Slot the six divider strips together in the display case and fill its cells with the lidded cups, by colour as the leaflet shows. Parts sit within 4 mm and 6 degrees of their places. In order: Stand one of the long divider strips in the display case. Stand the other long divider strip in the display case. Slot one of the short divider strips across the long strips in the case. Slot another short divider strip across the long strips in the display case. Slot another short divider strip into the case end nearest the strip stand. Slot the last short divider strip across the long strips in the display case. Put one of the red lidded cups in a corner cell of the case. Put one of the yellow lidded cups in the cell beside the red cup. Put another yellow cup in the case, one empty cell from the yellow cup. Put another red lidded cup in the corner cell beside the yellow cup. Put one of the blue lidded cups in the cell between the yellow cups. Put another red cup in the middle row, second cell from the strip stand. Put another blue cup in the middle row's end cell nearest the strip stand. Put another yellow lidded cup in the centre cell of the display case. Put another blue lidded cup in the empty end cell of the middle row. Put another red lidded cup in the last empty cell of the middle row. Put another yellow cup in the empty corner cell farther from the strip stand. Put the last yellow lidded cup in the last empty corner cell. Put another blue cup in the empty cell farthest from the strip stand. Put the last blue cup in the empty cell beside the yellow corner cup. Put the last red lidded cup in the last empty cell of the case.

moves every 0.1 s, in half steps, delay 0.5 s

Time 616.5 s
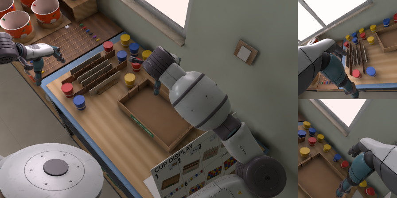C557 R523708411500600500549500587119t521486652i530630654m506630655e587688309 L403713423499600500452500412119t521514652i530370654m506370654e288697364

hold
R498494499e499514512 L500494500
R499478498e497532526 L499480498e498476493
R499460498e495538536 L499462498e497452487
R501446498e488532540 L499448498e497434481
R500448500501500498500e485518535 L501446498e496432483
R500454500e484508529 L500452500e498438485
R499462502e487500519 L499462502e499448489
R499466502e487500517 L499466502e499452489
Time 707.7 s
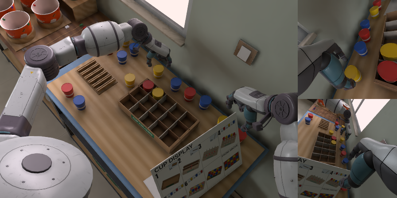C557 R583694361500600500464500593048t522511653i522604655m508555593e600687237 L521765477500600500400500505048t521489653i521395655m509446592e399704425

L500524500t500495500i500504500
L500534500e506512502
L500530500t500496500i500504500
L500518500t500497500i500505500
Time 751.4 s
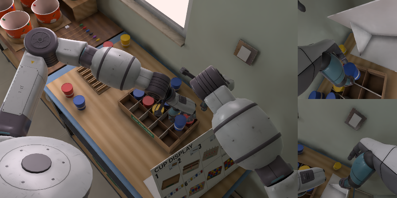C557 R568704383500600500579500561048t521511653i522605655m509554593e597667263 L543753388500600500400500501031t522479654i522409655m509445581e408677421

L500544500
L500528500
L498518499
L500508500
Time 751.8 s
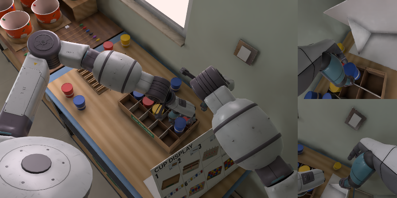C557 R568704383500600500579500561048t521511653i522605655m509554593e597668263 L544760388500600500400500501031t522479654i522409655m509445581e410681421

hold
hold
hold
R502478501500492500500 L500502500t500497500i500502500
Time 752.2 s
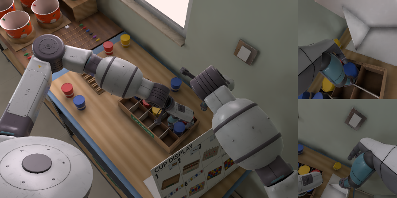C557 R568704383500600500579500561048t521511653i522605655m509554593e597668263 L544770388500600500400500501031t522479654i522409655m509445581e411687422

R503454503500482500500e503508495 L500500500t499500500i500500501
R507426504500472500500e503510495 Lt500501500i500499500
R515414506500464500500e502504494 L501500498
R528408511500460500500e498492491 Lt500501500i500499499
R543412519502460501500e499498504 L500494500t500501500
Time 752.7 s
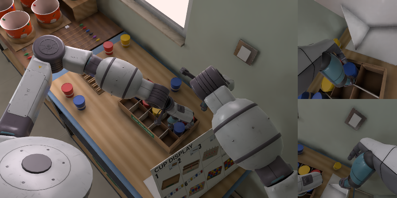C557 R568704383500600500579500561048t521511653i522605655m509554593e597668263 L544770388500600500400500501031t522479654i522409655m509445581e411687422

R561434528502462501500e505520514 L498474499t501505500i500495500m500500501
R575460536502462501500e506524518 L496452507t500508499i500491500m500501506
R581502538500460500500e506524510 L476448535t500508499i500489500m500500507
R575534536500460500500 L454460567t500504500i500493500m500500507
